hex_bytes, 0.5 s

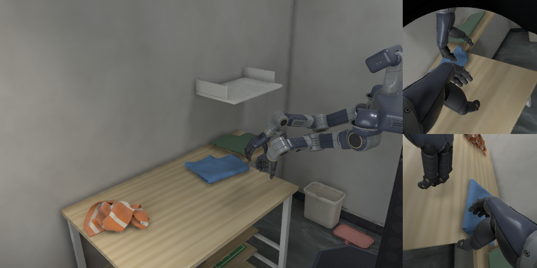R 273 830 1603, -4 99 14, -96 0 -29, 75, tips 15 1 125, 21 92 126, 4 92 126, -12 92 122, -28 93 107. L 304 832 1440, -1 100 6, 25 6 -97, 50, tips 15 -14 124, 21 -79 125, 4 -79 125, -13 -80 122, -28 -82 110. Base. Camera 1735, -1 39 92, 100 3 0

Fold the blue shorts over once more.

7E980180E8047FD7FF3698008008008008008008008008008008008008008008007FD7E88078018038007B4800800800800800800800800800800800800800800800BE94C6894
